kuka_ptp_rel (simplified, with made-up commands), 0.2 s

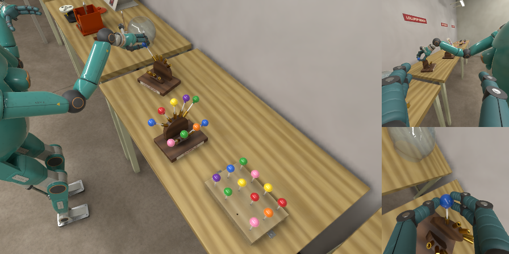R joints 76 4 -16 73 14 -68 52, 709 82 1009, 74 39 -55, 67 -37 65, 17, tips 0 -17 145, 12 17 146, -12 17 146. L joints 17 29 81 130 -47 107 -119, 230 354 1115, 53 -85 -7, -84 -51 -18, 126, tips 0 75 145, 12 -74 147, -12 -74 147. Torso joints 448. Base. Camera 439 -1043 1690, 28 59 -76, 90 -43 0

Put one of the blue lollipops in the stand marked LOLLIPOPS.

R: PTP_REL {A1 -0.12, A2 0.12, A3 0.06, A4 -0.09, A5 0.13, A6 0.21, A7 -0.17}
R: GRIP(2.5)
